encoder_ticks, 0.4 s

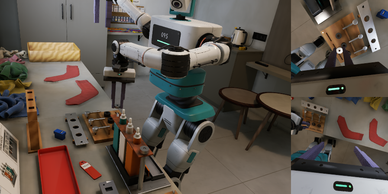R joints 147 57 -104 106 130 -113 53, 330 -283 1194, 0 0 -100, 0 -100 0, 128. L joints 89 19 -94 107 -92 86 -29, 380 26 887, 0 0 -100, 89 -46 0, 25. Torso joints 346. Base. Camera 845 885 1362, -53 -75 -40, -84 54 10
3716,2696,860,3253,3523,759,2656,128,3061,2268,984,3267,1000,3032,1714,25,346,0,0,2048

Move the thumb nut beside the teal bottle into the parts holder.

3716,2696,860,3253,3523,759,2656,128,3026,2199,945,3244,954,2995,1223,0,346,0,0,2048
